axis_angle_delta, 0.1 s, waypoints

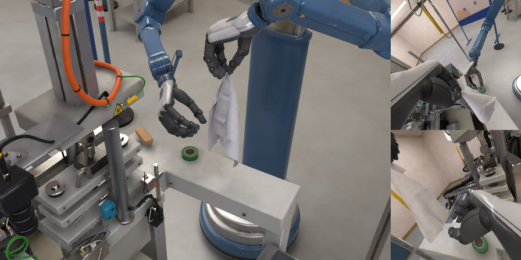R 701 121 161, -9 90 -42, 100 9 -1, 26, tips 21 43 176, 30 90 178, 6 91 177, -18 91 173, -39 94 155. L 737 256 442, 0 -3 -100, -14 99 -3, 0, tips 22 -62 174, 29 -80 178, 6 -75 177, -18 -72 173, -40 -75 155. Camera 1650 828 1087, -62 -47 -63, -60 80 -1

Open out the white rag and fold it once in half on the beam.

right position: 0.0 0.0 0.0; gripper: 2.6; thumb: 0.0 -0.1 0.0; index: 0.0 0.0 0.0; middle: 0.0 0.0 0.0; ring: 0.0 0.1 0.0; little: 0.0 0.0 0.0
left position: -0.1 -0.3 0.1; rotation: 0.02 0.05 -1.00 5.1; thumb: 0.3 -2.6 -1.2; index: -0.1 1.9 -0.7; middle: 0.1 0.8 -0.4; ring: 0.0 -0.1 0.0; little: 0.0 0.0 0.0
